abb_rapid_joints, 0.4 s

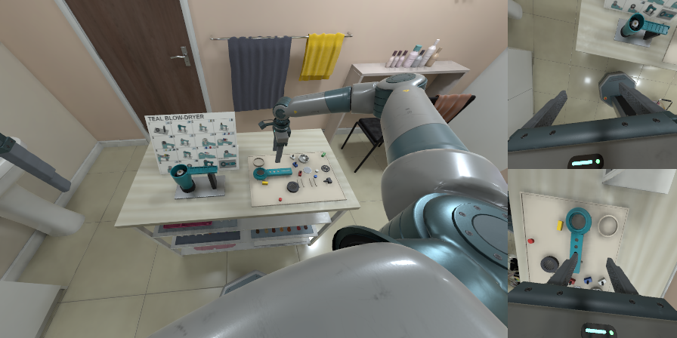R joints 85 52 -109 92 -94 67 -29, 613 -373 945, -1 0 -100, 94 -34 -1, 70. L joints -26 130 33 123 121 -72 49, 463 328 1275, 0 0 -100, 0 -100 0, 128. Torso joints 858. Base. Head -24 52. Camera 124 -31 1576, 56 -25 -79, -40 -91 0
T_ROB_R: MoveAbsJ [85.2,51.6,-109.1,92.2,-93.9,67.3,-28.5], vmax, fine, tool0;
T_ROB_R: g_MoveTo 69.8;
T_ROB_L: MoveAbsJ [-25.8,130.4,33.1,123.1,121.3,-71.7,48.6], vmax, fine, tool0;
T_ROB_L: g_MoveTo 128.0;
Set_torso [858.3];
Set_base [0.0,0.0,0.0];
Set_head [-23.8,51.9];

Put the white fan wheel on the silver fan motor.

T_ROB_R: MoveAbsJ [82.5,58.7,-110.5,84.2,-91.3,62.9,-43.7], vmax, fine, tool0;
T_ROB_L: MoveAbsJ [-25.9,130.5,33.1,123.0,121.3,-71.7,48.6], vmax, fine, tool0;
Set_base [0.0,0.1,0.0];
